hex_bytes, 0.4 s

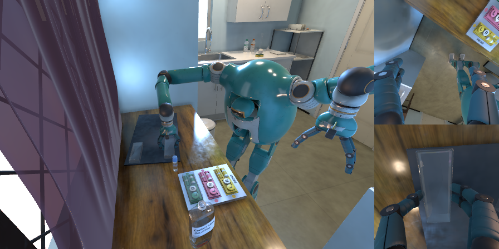R -113 644 806, 0 100 0, -100 0 -8, 49, tips 0 -33 145, 12 34 146, -12 34 146. L 411 386 430, 0 100 0, -68 0 73, 126, tips 0 75 145, 12 -74 147, -12 -74 147. Base. Camera 689, -1 53 85, 100 2 0

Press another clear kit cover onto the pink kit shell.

86561354F8137F57C6B99800800800800800800800800800800800800800800800000800800800800800800800800800800800800
